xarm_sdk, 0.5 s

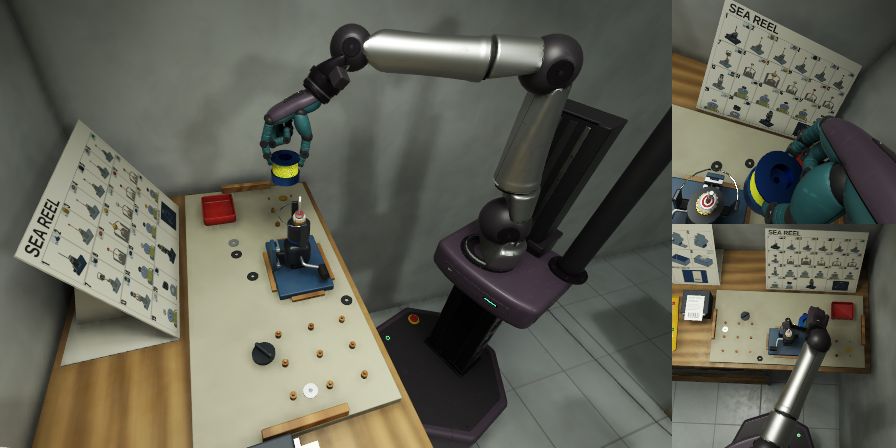R 487 -296 1127, 11 14 -98, 83 -55 1, 27, tips 15 18 124, 15 74 125, 6 45 63, -10 43 56, -22 42 51. Base. Camera 809 232 1484, -52 -57 -64, -79 61 9
arm.set_servo_cartesian([486.6, -295.6, 1127.3, 179.5, -10.3, 56.4])
arm.set_gripper_position(237)
arm.move_thumb(15.2, 17.6, 124.1)
arm.move_index(14.6, 74.0, 125.0)
arm.move_middle(6.4, 44.7, 63.1)
arm.move_ring(-10.0, 43.3, 55.7)
arm.move_little(-21.9, 41.9, 50.6)
base.move(0.0, 0.0, 0.0)

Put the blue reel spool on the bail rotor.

arm.set_servo_cartesian([492.2, -231.4, 1120.7, 179.6, -10.6, 58.2])
arm.set_gripper_position(99)
arm.move_thumb(15.4, 32.1, 121.3)
arm.move_index(16.4, 59.2, 122.1)
arm.move_middle(6.5, 44.8, 63.0)
arm.move_ring(-10.1, 43.5, 55.6)
arm.move_little(-21.5, 41.9, 50.5)
